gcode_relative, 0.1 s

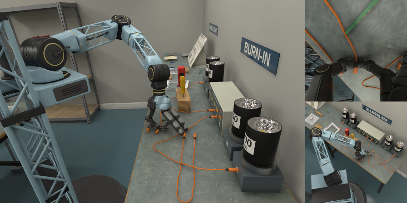R 395 -312 5, -18 -11 -98, 34 -94 4, 0, tips 0 -11 158, 30 125 157, 0 11 161, -30 125 157. Base. Camera -148 -926 547, 58 69 -43, 74 -67 -8

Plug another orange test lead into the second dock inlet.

G91 G1 X0.0 Y-0.4 Z1.8 A0.0 B0.0 C0.0 S0.5
M100 (index) 0.0 -2.1 2.1
M100 (ring) 0.0 -1.1 2.1
